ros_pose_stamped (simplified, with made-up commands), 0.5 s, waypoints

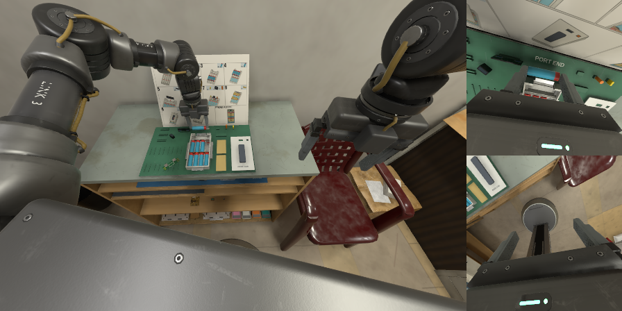R 338 -146 1171, 0 0 -100, 0 -100 0, 110. L 604 280 931, 0 0 -100, 28 -96 0, 64. Base. Camera 122 15 1431, 57 12 -81, 21 -98 0
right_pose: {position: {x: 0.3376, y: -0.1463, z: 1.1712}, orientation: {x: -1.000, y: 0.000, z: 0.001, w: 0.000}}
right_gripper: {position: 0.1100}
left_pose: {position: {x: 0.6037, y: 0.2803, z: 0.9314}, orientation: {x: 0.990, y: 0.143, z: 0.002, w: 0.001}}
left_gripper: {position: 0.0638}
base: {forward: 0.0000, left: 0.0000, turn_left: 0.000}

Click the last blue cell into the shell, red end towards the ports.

right_pose: {position: {x: 0.3373, y: -0.1464, z: 1.1712}, orientation: {x: -1.000, y: 0.000, z: 0.000, w: 0.000}}
left_pose: {position: {x: 0.5680, y: 0.2552, z: 0.9506}, orientation: {x: 0.903, y: 0.429, z: 0.001, w: 0.000}}
left_gripper: {position: 0.0548}
